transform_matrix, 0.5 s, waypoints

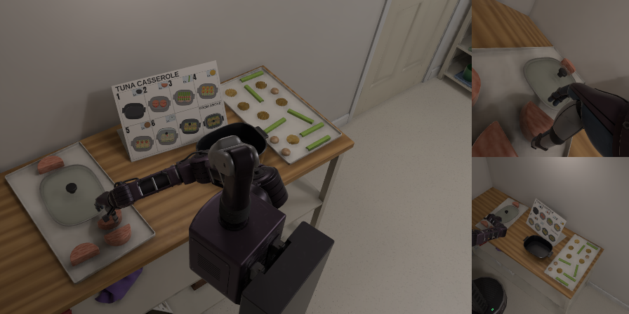R 567 -18 56, 0 0 -100, 100 -1 0, 66, tips 13 0 105, 20 78 106, 5 79 105, -9 34 55, -18 33 50. Base. Camera -274 497 1398, 37 -56 -74, -79 -61 6
matrix: 0.010 1.000 -0.001 0.567 1.000 -0.010 -0.005 -0.018 -0.005 -0.001 -1.000 0.056; gripper: 0.066; thumb: 0.013 0.000 0.105; index: 0.020 0.078 0.106; middle: 0.005 0.079 0.105; ring: -0.009 0.034 0.055; little: -0.018 0.033 0.050
base: 0.000 0.000 0.000

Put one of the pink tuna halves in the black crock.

matrix: 0.010 1.000 0.000 0.565 1.000 -0.010 -0.004 -0.019 -0.004 0.000 -1.000 0.023
